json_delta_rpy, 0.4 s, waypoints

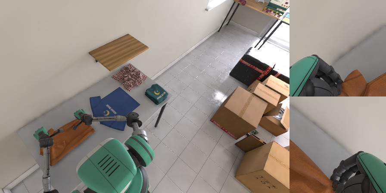R 658 -106 42, 26 0 -96, 96 1 26, 0, tips 16 48 120, 24 58 125, 4 56 125, -12 52 121, -27 54 109. L 677 143 91, 28 1 -96, -96 -1 -28, 0, tips 13 -50 120, 19 -58 126, 3 -55 124, -12 -50 122, -28 -52 109. Base. Camera -55 48 1225, 33 -50 -80, -73 -67 11

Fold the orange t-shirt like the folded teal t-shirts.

{"right": {"position": {"x": -9.3, "y": 0.7, "z": 2.4}, "rotation": {"roll": 0.3, "pitch": -6.6, "yaw": 0.0}, "thumb": {"thumb_x": 3.0, "thumb_y": 20.4, "thumb_z": -11.3}, "index": {"index_x": -3.8, "index_y": -17.0, "index_z": -7.1}, "middle": {"middle_x": 0.6, "middle_y": -7.2, "middle_z": -3.4}, "ring": {"ring_x": 0.0, "ring_y": -0.1, "ring_z": 0.0}, "little": {"little_x": 0.1, "little_y": 0.0, "little_z": 0.0}}, "left": {"position": {"x": -42.9, "y": 0.0, "z": 2.6}, "rotation": {"roll": 0.1, "pitch": -6.4, "yaw": 0.0}, "thumb": {"thumb_x": 5.7, "thumb_y": -19.9, "thumb_z": -11.6}, "index": {"index_x": 0.7, "index_y": 21.4, "index_z": -9.0}, "middle": {"middle_x": 1.8, "middle_y": 8.6, "middle_z": -4.2}, "ring": {"ring_x": 0.0, "ring_y": -0.5, "ring_z": 0.0}, "little": {"little_x": 0.1, "little_y": 0.0, "little_z": 0.0}}, "base": {"forward": -0.1, "left": 0.0, "turn_left": 0.0}}
